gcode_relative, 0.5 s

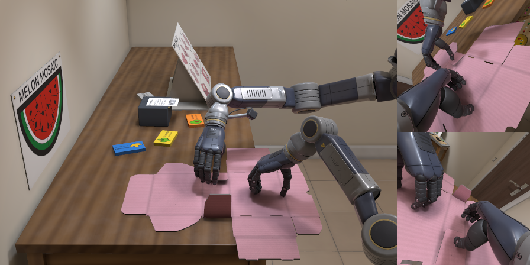R 650 -38 816, 4 22 -98, 19 96 22, 52, tips 15 13 124, 21 80 125, 4 80 125, -12 81 122, -27 83 109. L 496 0 797, 0 0 -100, -90 44 0, 53, tips 16 -13 125, 21 -82 125, 4 -80 125, -12 -81 122, -28 -83 110. Base. Camera 680 1062 1464, 1 -91 -42, -100 -1 -1

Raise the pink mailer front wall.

T1 G91 G1 X-45.4 Y-25.2 Z65.3 A9.8 B-2.5 C-15.2 S52.4
T1 M100 (thumb) 0.1 1.2 0.0
T2 G91 G1 X17.5 Y11.5 Z22.1 A-0.4 B-0.3 C-16.3 S52.0
T2 M100 (index) 0.0 1.0 0.0
T2 M100 (middle) 0.0 5.4 -0.9
